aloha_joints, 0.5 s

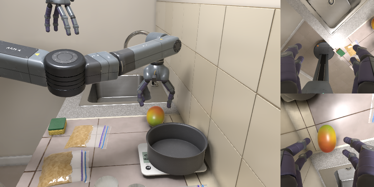R joints 63 63 -54 62 -106 95 53, 665 -542 108, 0 0 -100, -52 86 0, 100, tips 22 -60 176, 22 59 176, -22 60 176, -22 -60 176. L joints 121 18 -97 79 -61 98 -28, 528 -78 398, 0 0 -100, 0 -100 0, 151, tips 22 88 176, 22 -88 176, -22 -88 176, -22 88 176. Torso joints 715. Camera -82 -1066 536, 71 58 -39, 63 -77 0
[2.112, 0.305, -1.694, 1.385, -1.072, 1.710, -0.488, 1.00, 0.022, 0.088, 0.176, 0.022, -0.088, 0.176, -0.022, -0.088, 0.176, -0.022, 0.088, 0.176, 1.098, 1.098, -0.935, 1.074, -1.857, 1.651, 0.925, 0.66, 0.022, -0.060, 0.176, 0.022, 0.059, 0.176, -0.022, 0.060, 0.176, -0.022, -0.060, 0.176, 0.715]

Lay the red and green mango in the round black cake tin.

[2.112, 0.306, -1.694, 1.386, -1.072, 1.710, -0.488, 1.00, 0.022, 0.088, 0.176, 0.022, -0.088, 0.176, -0.022, -0.088, 0.176, -0.022, 0.088, 0.176, 1.015, 1.089, -0.949, 1.042, -1.840, 1.543, 0.871, 0.58, 0.022, -0.054, 0.176, 0.022, 0.053, 0.176, -0.022, 0.053, 0.176, -0.022, -0.052, 0.176, 0.715]
